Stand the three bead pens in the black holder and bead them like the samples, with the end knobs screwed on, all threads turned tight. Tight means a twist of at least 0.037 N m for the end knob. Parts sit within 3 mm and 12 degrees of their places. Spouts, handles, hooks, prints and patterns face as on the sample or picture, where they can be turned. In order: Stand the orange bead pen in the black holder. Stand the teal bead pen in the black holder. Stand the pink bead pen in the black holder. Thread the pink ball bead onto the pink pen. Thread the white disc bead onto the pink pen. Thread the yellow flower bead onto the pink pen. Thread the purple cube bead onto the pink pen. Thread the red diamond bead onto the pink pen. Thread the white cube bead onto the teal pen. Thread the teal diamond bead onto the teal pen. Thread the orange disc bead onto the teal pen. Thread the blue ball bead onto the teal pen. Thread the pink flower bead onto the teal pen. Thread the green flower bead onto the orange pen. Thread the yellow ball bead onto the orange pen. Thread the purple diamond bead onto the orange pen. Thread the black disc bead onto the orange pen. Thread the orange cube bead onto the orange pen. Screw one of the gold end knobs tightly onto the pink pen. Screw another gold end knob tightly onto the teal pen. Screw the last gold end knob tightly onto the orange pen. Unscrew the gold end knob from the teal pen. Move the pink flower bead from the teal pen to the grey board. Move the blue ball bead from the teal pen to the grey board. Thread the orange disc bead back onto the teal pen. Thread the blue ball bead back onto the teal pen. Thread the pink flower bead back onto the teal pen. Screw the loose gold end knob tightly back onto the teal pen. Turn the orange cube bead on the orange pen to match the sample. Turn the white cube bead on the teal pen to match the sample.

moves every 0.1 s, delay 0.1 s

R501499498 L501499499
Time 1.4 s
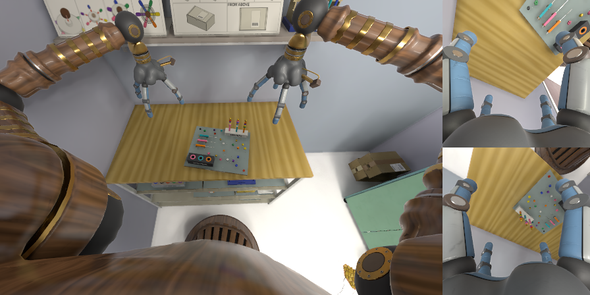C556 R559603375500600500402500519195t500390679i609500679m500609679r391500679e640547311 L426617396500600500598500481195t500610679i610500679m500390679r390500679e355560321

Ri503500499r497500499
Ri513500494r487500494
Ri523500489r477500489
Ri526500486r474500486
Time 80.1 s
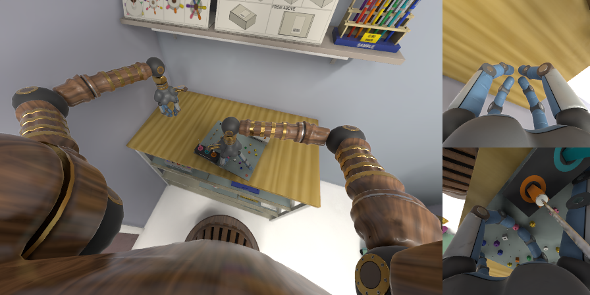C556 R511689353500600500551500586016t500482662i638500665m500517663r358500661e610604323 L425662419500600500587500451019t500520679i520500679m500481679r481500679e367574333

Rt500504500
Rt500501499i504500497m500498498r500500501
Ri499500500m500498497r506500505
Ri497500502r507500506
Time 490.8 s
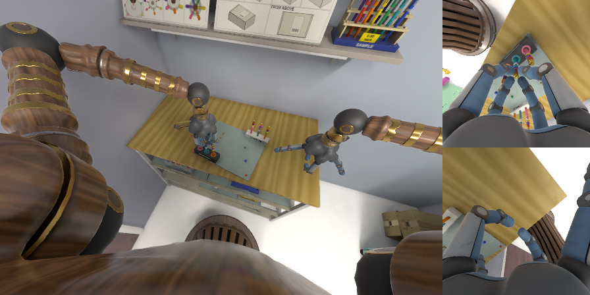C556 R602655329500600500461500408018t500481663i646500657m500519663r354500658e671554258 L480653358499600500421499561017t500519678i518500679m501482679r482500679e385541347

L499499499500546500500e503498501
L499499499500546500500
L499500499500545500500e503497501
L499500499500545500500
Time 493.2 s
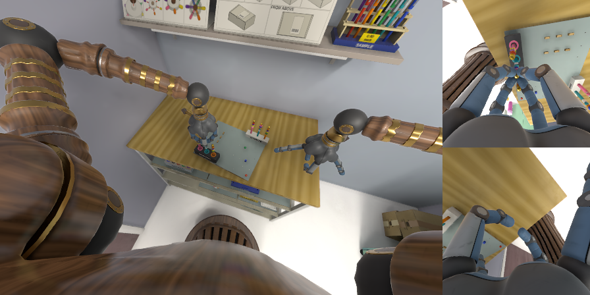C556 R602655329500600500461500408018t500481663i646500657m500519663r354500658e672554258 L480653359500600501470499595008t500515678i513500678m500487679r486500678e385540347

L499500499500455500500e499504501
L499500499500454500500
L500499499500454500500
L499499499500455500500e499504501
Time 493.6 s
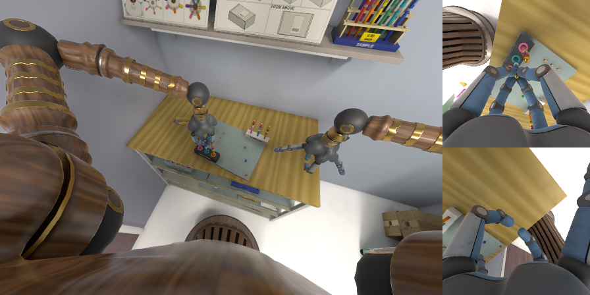C556 R602655329500600500461500408018t500481663i646500657m500519663r354500658e671554258 L480652359499600501415499553008t500515678i513501678m500487679r486500678e385542347

L499499499501455500500
L500500499501453500500e501504502
L500500499500453499500
L499499499500453499500e500506500
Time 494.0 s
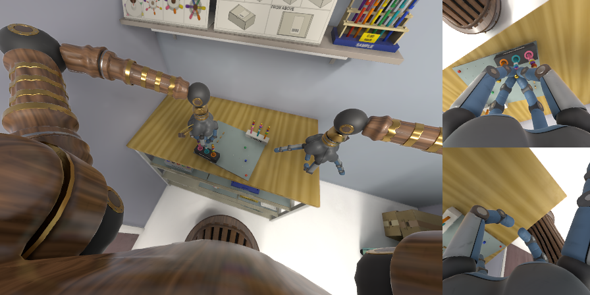C556 R602655329500600500460500408018t500481663i646500657m500519663r354500658e671554258 L480653359499600500401499484008t500515678i513501678m500487679r486500678e384544347

L498499499500453500500
L499499499501453500500e501505501
L500500499501453500500
L500500499500453500500e499506501
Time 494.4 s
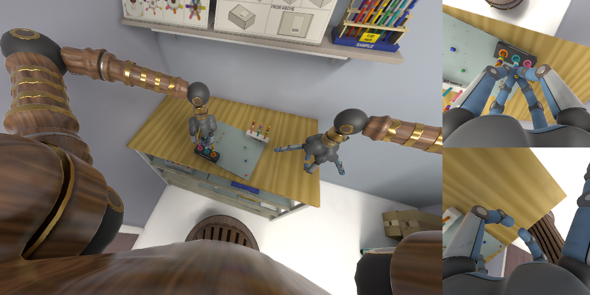C556 R602655329500600500461500408018t500481663i646500657m500519663r354500658e672554258 L480653359499600500437500422008t500515678i513501678m500487679r486500678e384546347

L499500499500453500500
L499499499500453500500e498505500
L499499499501453499500
L499499499501453499500e498506499
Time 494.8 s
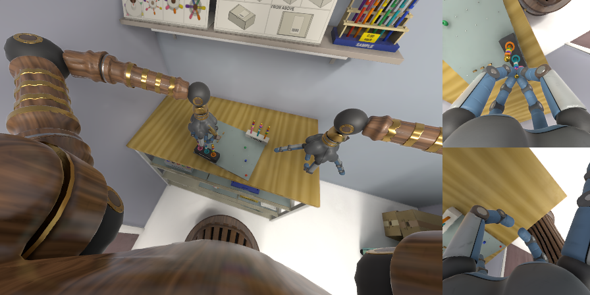C556 R602655329500600500461500408018t500481663i646500657m500519663r354500658e671554258 L480652359499600500506500400008t500515678i513501678m500487679r486500678e383548347

L499500499500453500500m499506497
L499500499500454500500e498506500
L499499499501454500500
L499499499501455500500e498506500
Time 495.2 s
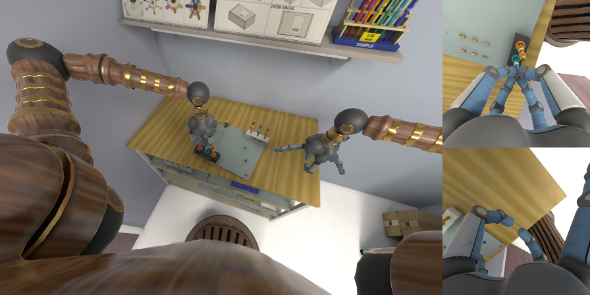C556 R602655329500600500461500408018t500481663i646500657m500519663r354500658e672554258 L480652359499600500570500429008t500515678i513500678m500487679r486500678e382550346

L499500499500456499500
L499500499500469499500e500503500
L499500499500487500500
L500499499
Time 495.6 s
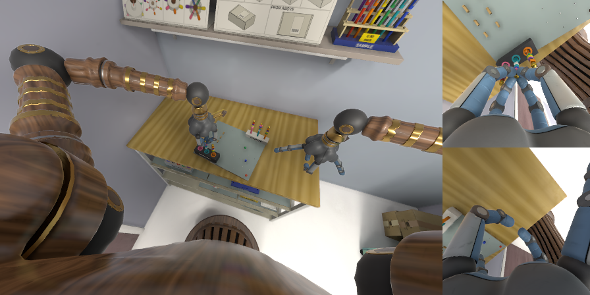C556 R602656329500600500460500408018t500481663i646500657m500519663r354500658e672554258 L480653359500600500597500476008t500515678i513500678m500487679r486500678e381552346

hold
hold
hold
Lt500498499i496500498m500504498r504500498
Lt500499500i499500500m500501500r501500500
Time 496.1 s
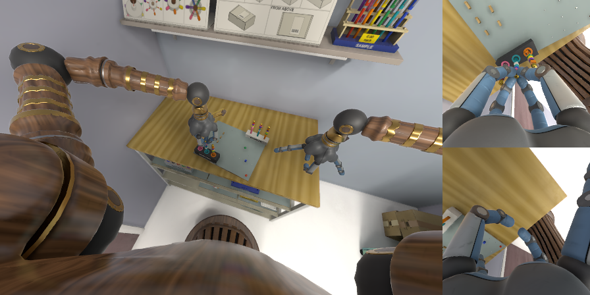C556 R602656329500600500460500408018t500481663i646500657m500519663r354500658e672554258 L480653359500600499597500476008t500515678i513500678m500487679r486500678e381552346

Lt500501500i501500500m500499500r499500500
Lt500501500i502500500m500498500r498500500
Lt500502499i502500499m500498499r498500499
hold
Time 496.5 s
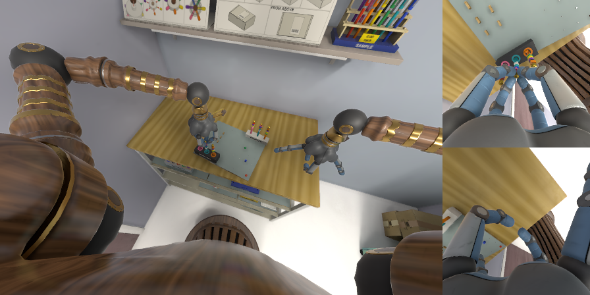C556 R602656329500600500461500408018t500481663i646500657m500519663r354500658e672554258 L480653359500600500597500476011t500516678i515501679m500485679r484500678e381552346

Lm500499500r499500500
Lt500500501i503500501m500497501
L499500499500506500500t500501501r499500501
L499500499500523500500m500497500
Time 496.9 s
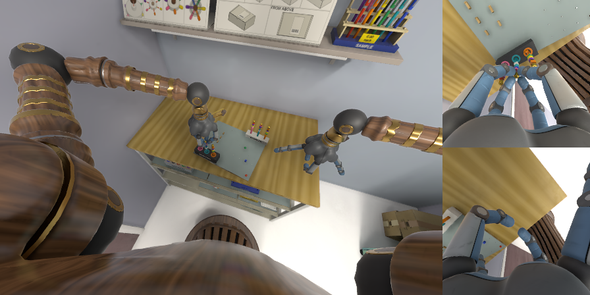C556 R602656329500600500461500408018t500481663i646500657m500519663r354500658e672554258 L480653359500600499596500472015t500517678i517501679m500483679r483500678e381552346

L499499499500539500500r499500500
L499499499500546500500e502494501
L500499499500547500500
L500499499500547500500e504494502
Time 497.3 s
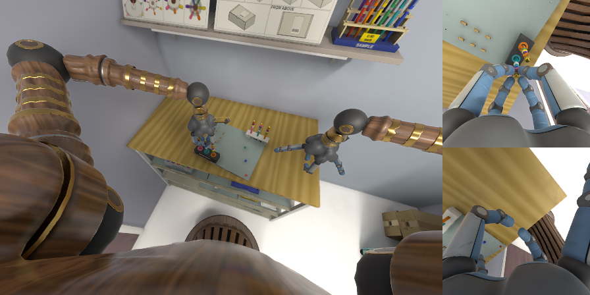C556 R602655329500600500461500408018t500481663i646500657m500519663r354500658e672554258 L480652359500600500559500419017t500518679i518501679m500481679r482500678e382550346

L499500499500547500500
L499500499500547500500e502495501
L499499499500546500500
L499499499500546500500e503495501
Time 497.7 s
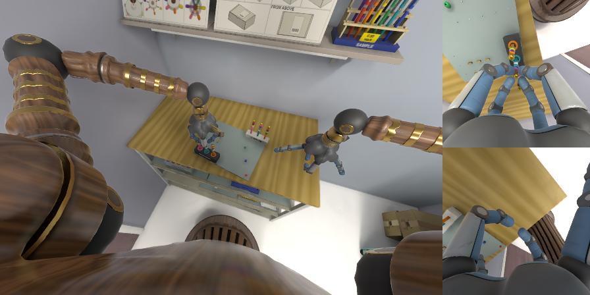C556 R602655329500600500461500408018t500481663i646500657m500519663r354500658e672554258 L480652359500600500490500400017t500518679i518501679m500481679r482500678e383547347

L499499499500546500500
L500499499500545500500e504496502
L500500499500545500500
L499500499500545500500e503496501
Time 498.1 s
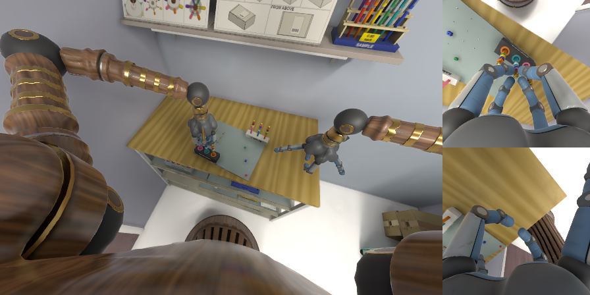C556 R602655329500600500460500408018t500481663i646500657m500519663r354500658e671554258 L480653359500600500428500431017t500518679i518501679m500481679r482500678e383545347

L499500499500545500500
L499499499501546500500e504496501
L499499499501546500500
L499499499500545500500e503496501
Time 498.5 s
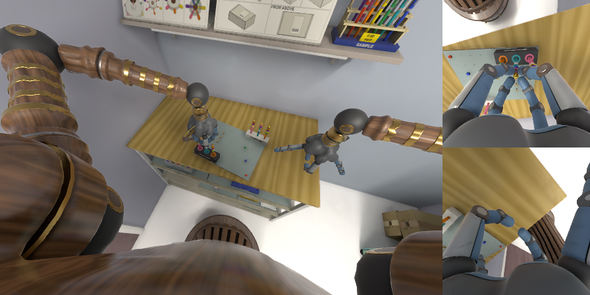C556 R602655329500600500461500408018t500481663i646500657m500519663r354500658e672554258 L480653359500600501400500495017t500518679i518501679m500481679r482500678e384543347

L499499499500545500500
L499499500500545501500
L499500499500545501500e504497502
L500500499500546500500
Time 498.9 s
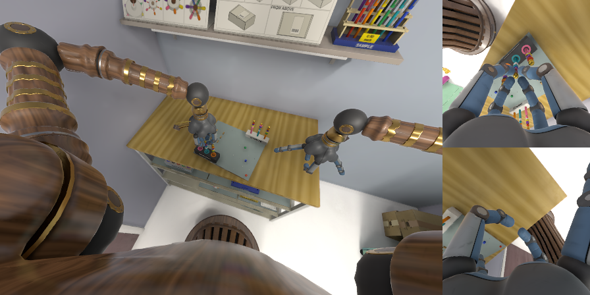C556 R602655329500600500460500408018t500481663i646500657m500519663r354500658e672554258 L480653359500600501420500561017t500518679i518501679m500481679r482500678e385541347

L499499499500546500500e501496500
L499499499500545500500
L499499499500545500500e502497501
L499500499500545500500
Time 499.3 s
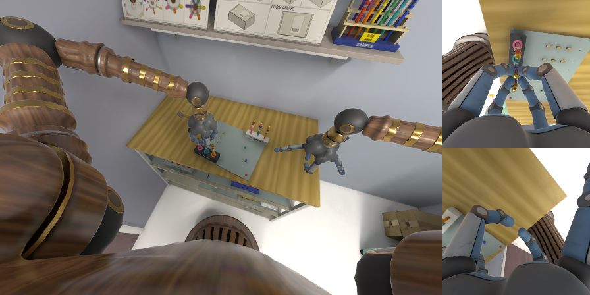C556 R602655329500600500461500408018t500481663i646500657m500519663r354500658e672554258 L480653359500600500479500598017t500518679i518501679m500481679r482500678e385539347

L499500499500545500500e502498501
L499500499500545500500
L499499499500545500500e502498501
L499499499500546500500
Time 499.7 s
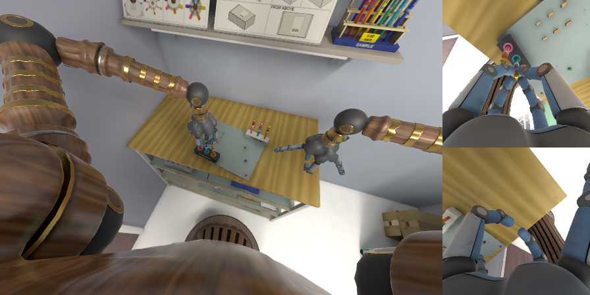C556 R602655329500600500461500408018t500481663i646500657m500519663r354500658e672554258 L480653358500600500547500588017t500518679i518501679m500481679r482500678e386538347

L499499500500546500500e502498501
L500499500500542500500
L500499499500533500500
L499500498500522499500t500497500i496499500m500504500r503500500e501499500
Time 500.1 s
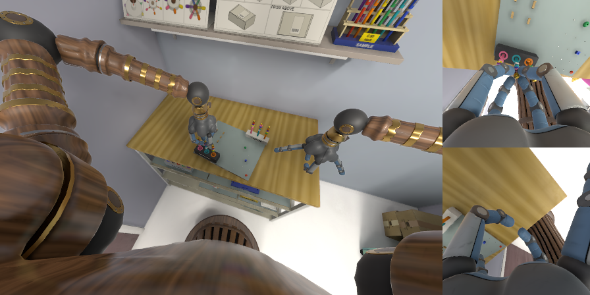C556 R602655329500600500461500408018t500481663i646500657m500519663r354500658e671554258 L480653359500600500590500543017t500518679i518501679m500481679r482500678e386538347

L499500499500513499500t500495500i495499500m500505500r504500500
L499499499500501500500i494500500r504500500
L499499499500479500500t500496500m500505500r505500500
L499500499500461500500t500498499i496500498m500504498r503500498
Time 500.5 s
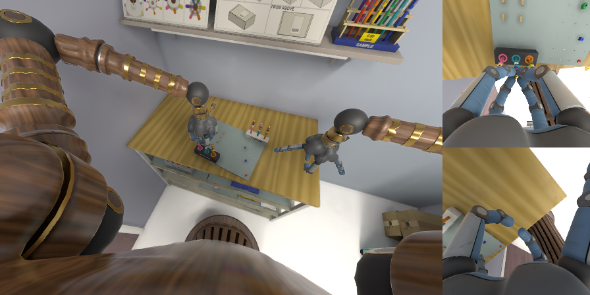C556 R602655329500600500461500408018t500481663i646500657m500519663r354500658e671554258 L480653359500600500589500546010t500514679i514500680m500485680r485500679e386537347

L499500499500455500500t500496497i492500495m500508495r507500495e500503501
L499500499501455500500i493499495
L500499499501455500500m500506496e500502501
L500499499500455500500r505500497
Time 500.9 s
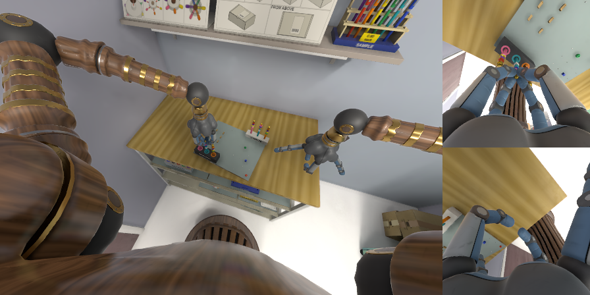C556 R602655329500600500460500408018t500481663i646500657m500519663r354500658e672554258 L480653358500600500538500592008t500514678i513501678m500486678r486500678e386538347

L499499499500455500500e500503501
L499500499500454500500m499506497r505501498
L499500499500454500500e500504501
L499499499500455500500
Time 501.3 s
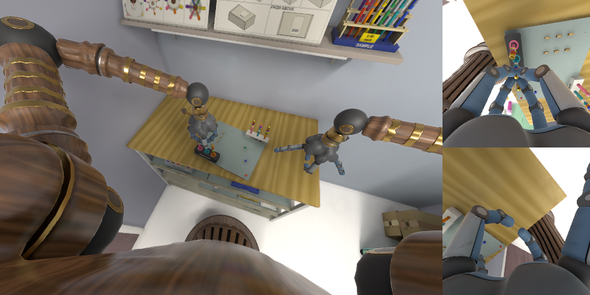C556 R602655329500600500460500408018t500481663i646500657m500519663r354500658e672554258 L480653359500600500469500595008t500514678i513500678m500486678r485500678e385540347

L499499499500455500500e500503501
L499500499500455499500
L500500499501455500500e499503501
L500500499500455500500
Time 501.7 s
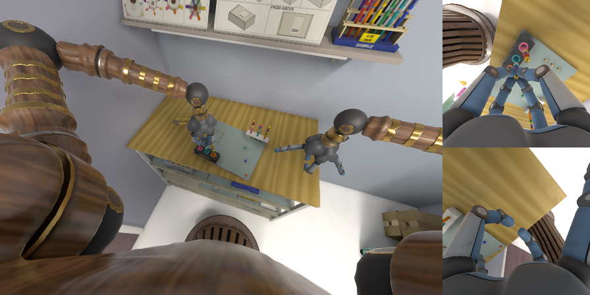C556 R602655329500600500460500408018t500481663i646500657m500519663r354500658e672554258 L480653359500600501415500553008t500514678i513500678m500486678r486500678e385541347

L500499499500455500500e499503501
L499499499500455500500i494498497r506501497
L499499499500455500500e499505501
L499499499500455500500
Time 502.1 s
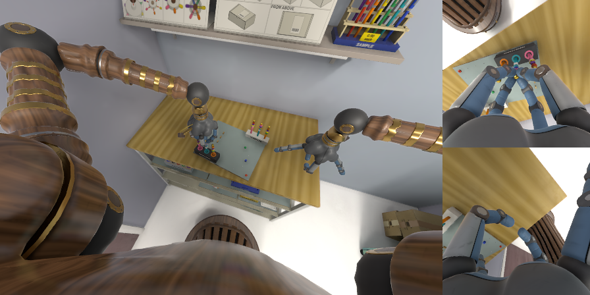C556 R602655329500600500461500408018t500481663i646500657m500519663r354500658e671554258 L480652359500600501401500485008t500514678i513500678m500486678r486500678e384543347

L499500499500455500500e499505501
L500500499500454499500
L500499499500453500500e499505501
L499499499500453500500
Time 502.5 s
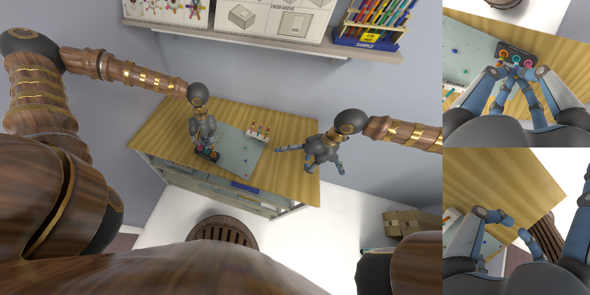C556 R602655329500600500461500408018t500481663i646500657m500519663r354500658e672554258 L480653358500600500435500424008t500514678i513500678m500486678r486500678e384545347

L499500499501453500500e500505501
L499500499501453500500
L499499499500453499500e500506500
L499500499500453499500
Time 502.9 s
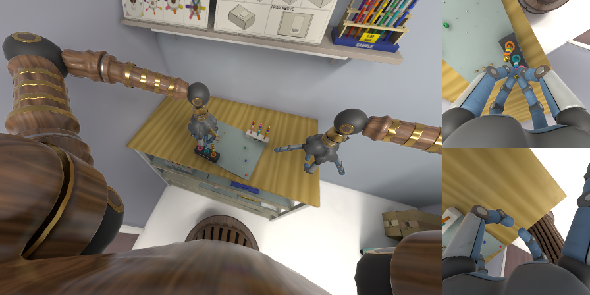C556 R602655329500600500460500408018t500481663i646500657m500519663r354500658e671554258 L480653358499600500503500400008t500514678i513500678m500486678r486500678e383547347

L499499499500453500500e498506500
L499499499500453500500
L499499500500453500500e498506500
L499500499500453500500
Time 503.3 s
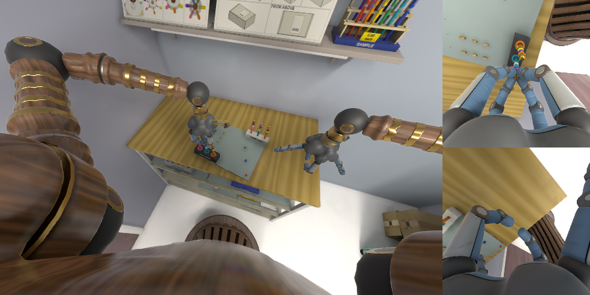C556 R602655329500600500461500408018t500481663i646500657m500519663r354500658e672554258 L480652359499600499569500427008t500514678i513500678m500486678r486500678e382550346

L499500499501453500500e498506500
L499500499501459499500
L500499499500477499500
hold
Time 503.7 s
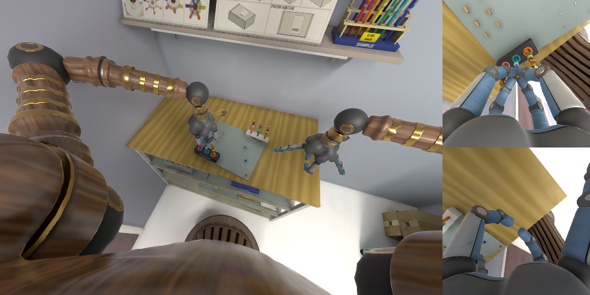C556 R602655329500600500461500408018t500481663i646500657m500519663r354500658e672554258 L480652359500600500597500476008t500514678i513500678m500486678r486500678e381552346

hold
L499498499
hold
L499497499
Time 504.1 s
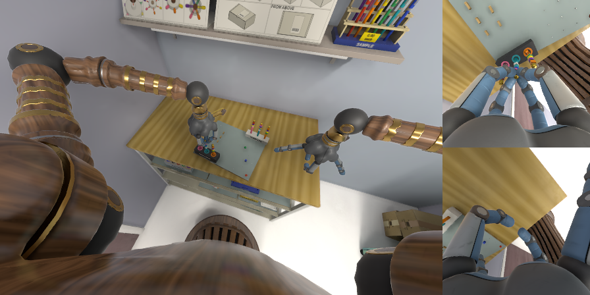C556 R602655329500600500461500408018t500481663i646500657m500519663r354500658e671554258 L480652359500600500597500476008t500514678i513500678m500486678r486500678e380552346

hold
L499498499
hold
hold
hold
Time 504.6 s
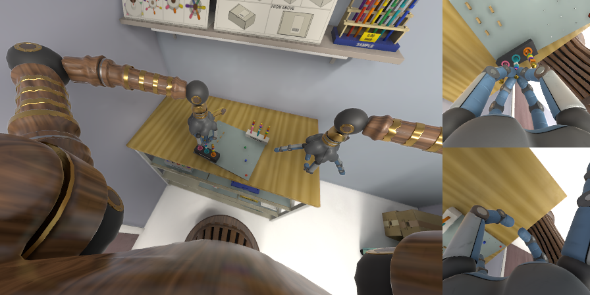C556 R602655329500600500461500408018t500481663i646500657m500519663r354500658e672554258 L480651359500600500597500476008t500514678i513500678m500486678r486500678e380552346

L500501499
L500502499
hold
L499501499t500498499i496499498m499505498r505500498
Lt500499499i499500499m500502499r502500499
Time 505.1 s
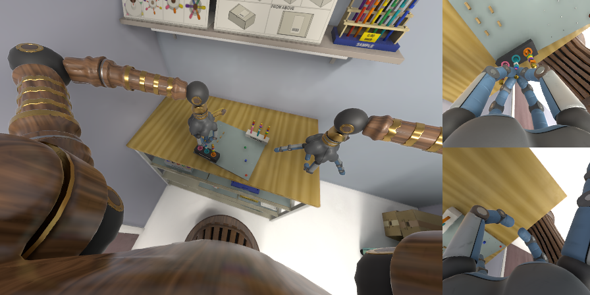C556 R602655329500600500461500408018t500481663i646500657m500519663r354500658e672554258 L480652359500600500597500476008t500514678i513500678m500486678r486500678e380552346

Lt500501500i501500500m500499500r499500500
Lt500501500i501500500r499500500
Lt500502500i502500500m500498500r498500500
Lm500498500r498500500
hold
Lt500501500i502500500m500498500
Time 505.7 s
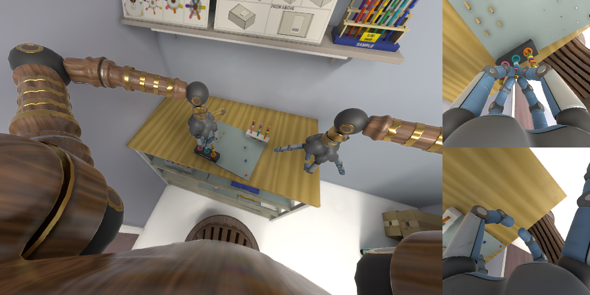C556 R602655329500600500461500408018t500481663i646500657m500519663r354500658e672554258 L480652359500600500597500476013t500516678i516500678m500483679r483500678e380552346

L499499499500503500500t500502500i502500500
L499499499500519500500i502500500r499500500e504494502
L499500499500537500500
L500500499500544500500e504496502
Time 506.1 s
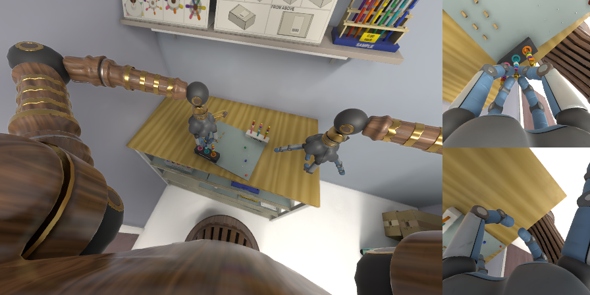C556 R602655329500600500460500408018t500481663i646500657m500519663r354500658e672554258 L480653359500600500586500448016t500518678i518500678m500482679r482500678e381551346

L499500499500545500500
L499499499500546500500e505494502
L499499499500545500500t500500501m500499500
L499499499500545500500e505495502
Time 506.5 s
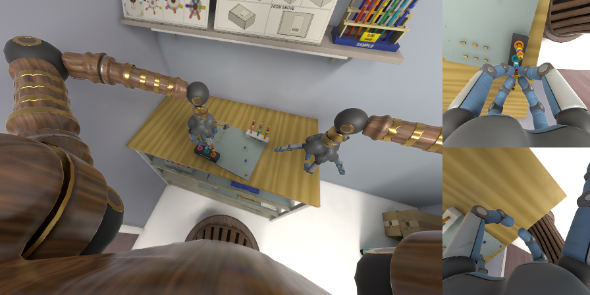C556 R602655329500600500461500408018t500481663i646500657m500519663r354500658e671554258 L480653358500600500532500405016t500518678i518500678m500482679r482500678e382548347

L499499499500546500500
L499499500500547500500e505496502
L499499499500547500500
L500499499500547500500e505496502
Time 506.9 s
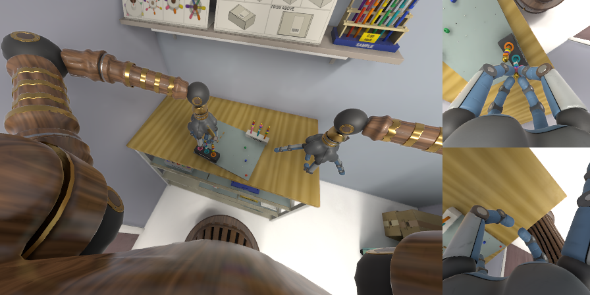C556 R602655329500600500460500408018t500481663i646500657m500519663r354500658e671554258 L480653359499600500461500408017t500518679i518500678m500481679r482500678e383546347

L500500499500547501500
L499499499500548501500e504496502
L499499499499548500500
L499500499499546500500e502497501
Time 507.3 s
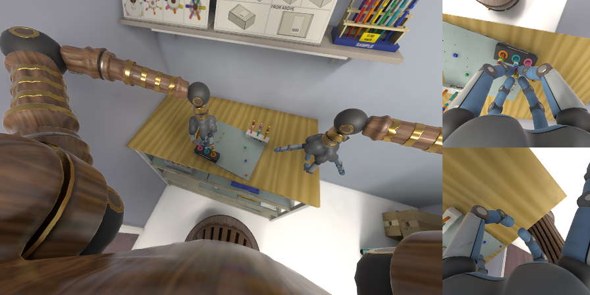C556 R602655329500600500461500408018t500481663i646500657m500519663r354500658e671554258 L480652359499600500409499459017t500518679i518500678m500481679r482500678e384544347

L499500499500545500500
L499499499500545500500e503496501
L499499499500545500500
L500499499500546500500e502497501
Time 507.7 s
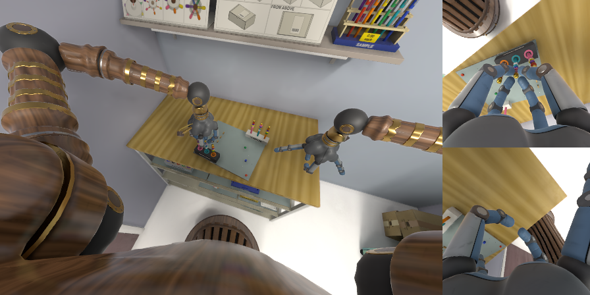C556 R602655329500600500461500408018t500481663i646500657m500519663r354500658e671554258 L480652359499600500404499527017t500518679i518500678m500481679r482500678e385542347

L500499499500546500500
L499499499500545500500e504496501
L498499499500545500500
L499499499500545500500e503499501
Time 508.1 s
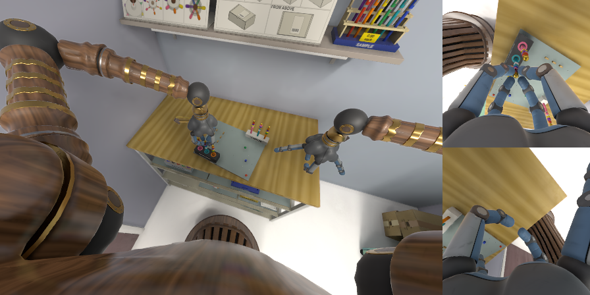C556 R602655329500600500461500408018t500481663i646500657m500519663r354500658e671554258 L480652359499600501445499583017t500518679i518500678m500481679r482500678e385540347

L499500499500545500500
L499500499500545500500e503498501
L499500499500545500500
L499499499500545500500e501497500
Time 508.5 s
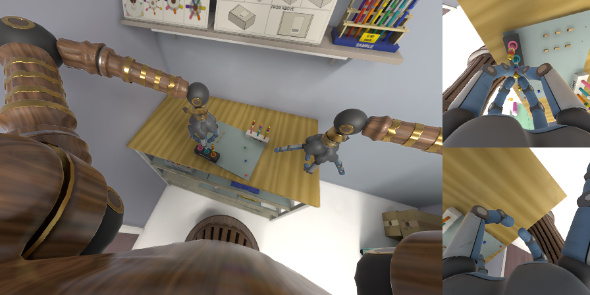C556 R602655329500600500460500408018t500481663i646500657m500519663r354500658e672554258 L480653359500600501512499599017t500518679i518500678m500481679r482500678e386539347

L499499499500545500500
L499499499500546500500e503499501
L499499499500546500500
L499499499500543500500e503499501
